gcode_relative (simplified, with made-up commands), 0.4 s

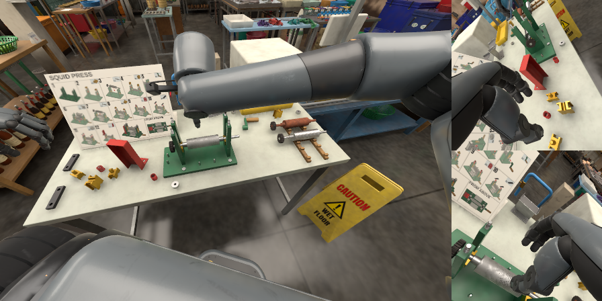R 482 209 1013, 0 0 -100, 89 46 0, 53, tips 16 12 124, 27 80 125, 6 81 125, -16 81 121. L 252 599 1007, 0 0 -100, -69 73 1, 49, tips 17 -12 124, 26 -78 125, 6 -78 125, -15 -78 121. Base. Head 14 50. Camera 124 19 1313, 62 16 -77, 25 -97 0

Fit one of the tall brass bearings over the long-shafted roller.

T1 G91 G1 X-0.1 Y-0.4 Z21.4 A0.0 B0.0 C0.0 S52.5
T2 G91 G1 X2.7 Y-22.8 Z-37.0 A-0.2 B0.0 C-9.4 S32.7
T2 M100 (thumb) 0.1 -3.3 0.1
T2 M100 (index) 0.3 3.8 0.1
T2 M100 (middle) 0.0 -0.2 0.0
T2 M100 (ring) -0.5 4.1 0.0
